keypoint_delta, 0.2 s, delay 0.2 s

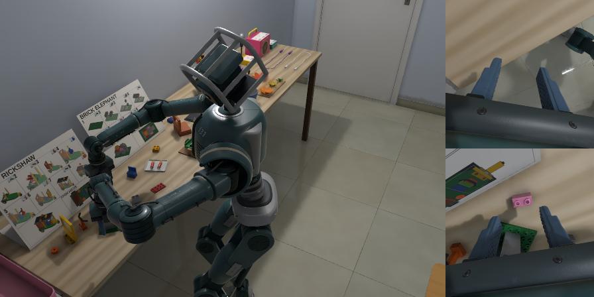R -522 1122 1297, 1 100 0, 69 0 72, 54. L -409 1064 992, 1 100 -2, 96 0 26, 50. Base. Camera 1194, -1 59 81, 100 2 0

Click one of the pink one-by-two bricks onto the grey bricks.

R497531510496501504505501495 L500501500 B500500500
